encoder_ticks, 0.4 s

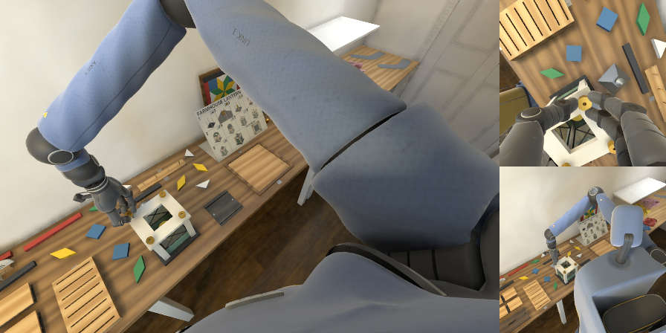R joints 105 -8 -122 99 -55 10 -153, 618 227 223, 0 -1 -100, 98 -20 0, 12, tips 0 -18 176, 15 18 178, -15 15 178. Torso joints 892. Base. Camera 128 -32 903, 58 -26 -77, -40 -91 0
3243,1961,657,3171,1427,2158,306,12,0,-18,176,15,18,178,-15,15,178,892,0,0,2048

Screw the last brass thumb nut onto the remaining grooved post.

3243,1962,657,3173,1427,2157,306,0,0,-5,171,15,5,174,-15,6,175,892,0,0,2048
